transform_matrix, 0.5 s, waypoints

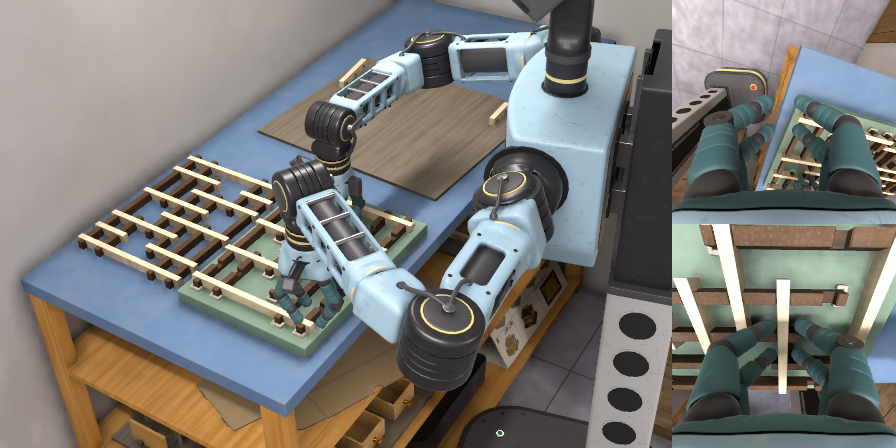R 427 23 852, 0 0 -100, -22 -98 0, 19, tips 18 -16 130, 19 19 131, -19 17 130, -19 -16 130. L 342 331 944, 1 -1 -100, 100 6 1, 20, tips 19 18 131, 19 -18 131, -19 -18 131, -19 18 131. Base. Camera -127 1309 1911, 32 -73 -60, -93 -36 -6
right matrix: 0.976 -0.219 0.001 0.427 -0.219 -0.976 0.001 0.023 0.001 -0.001 -1.000 0.852; gripper: 0.019; thumb: 0.018 -0.016 0.130; index: 0.019 0.019 0.131; middle: -0.019 0.017 0.130; ring: -0.019 -0.016 0.130
left matrix: -0.055 0.998 0.008 0.342 0.998 0.055 -0.008 0.331 -0.009 0.008 -1.000 0.944; gripper: 0.020; thumb: 0.019 0.018 0.131; index: 0.019 -0.018 0.131; middle: -0.019 -0.018 0.131; ring: -0.019 0.018 0.131
base: 0.000 0.000 0.000

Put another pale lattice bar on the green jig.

right matrix: 0.706 -0.708 0.000 0.365 -0.708 -0.706 0.002 -0.161 -0.002 -0.002 -1.000 0.868; thumb: 0.018 -0.017 0.131; index: 0.019 0.018 0.131; middle: -0.019 0.017 0.131; ring: -0.019 -0.018 0.131
left matrix: -0.055 0.998 0.008 0.342 0.998 0.055 -0.007 0.331 -0.007 0.008 -1.000 0.944; thumb: 0.019 0.017 0.131; ring: -0.019 0.018 0.130
